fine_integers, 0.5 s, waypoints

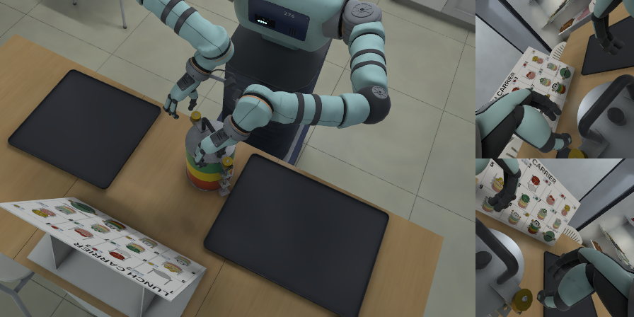R 542 -107 207, 0 0 -100, 82 -57 0, 31, tips 15 18 104, 20 61 105, 5 61 105. L 639 22 209, 0 0 -100, -78 62 0, 31, tips 12 -17 104, 20 -62 106, 6 -61 105. Base. Camera 1118 222 1125, -48 -13 -87, -40 91 8
54185,-10668,20736,27837,14556,-21,3062,1456,1817,10408,2038,6148,10541,523,6131,10535,63940,2169,20911,-13648,28274,-40,3141,1236,-1746,10432,1988,-6156,10559,563,-6137,10511,0,0,0

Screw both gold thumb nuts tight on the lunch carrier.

54191,-10696,20701,27845,14544,-29,3166,1358,1748,10410,2035,6155,10538,519,6139,10531,63272,3151,20776,-13649,28272,-36,3111,1252,-1742,10434,1985,-6202,10557,559,-6115,10507,2,-2,2
